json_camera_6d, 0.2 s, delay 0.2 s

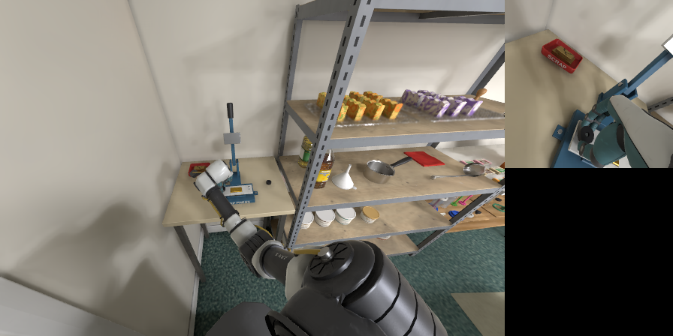R -149 99 829, -2 78 62, -6 -62 78, 21, tips 15 28 124, 24 63 126, 6 65 125, -10 43 56, -22 42 51. Base. Head -44 38. Camera 658, 1 -78 -63
{"arm": {"position": [-0.149, 0.099, 0.829], "rotation": [-0.998, 0.021, -0.055, -0.057, -0.622, 0.781], "gripper": 0.021, "thumb": [0.015, 0.028, 0.124], "index": [0.024, 0.063, 0.126], "middle": [0.006, 0.065, 0.125], "ring": [-0.010, 0.043, 0.056], "little": [-0.022, 0.042, 0.051]}, "base": [0.000, 0.000, 0.000], "head": [-0.764, 0.662]}

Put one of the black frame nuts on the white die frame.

{"arm": {"position": [-0.148, 0.101, 0.830], "rotation": [-0.703, -0.450, 0.551, 0.711, -0.434, 0.553], "gripper": 0.006, "thumb": [0.017, 0.042, 0.120], "index": [0.022, 0.055, 0.123], "middle": [0.006, 0.058, 0.123], "ring": [-0.011, 0.042, 0.056], "little": [-0.022, 0.042, 0.051]}, "base": [0.000, 0.000, 0.000], "head": [-0.763, 0.662]}
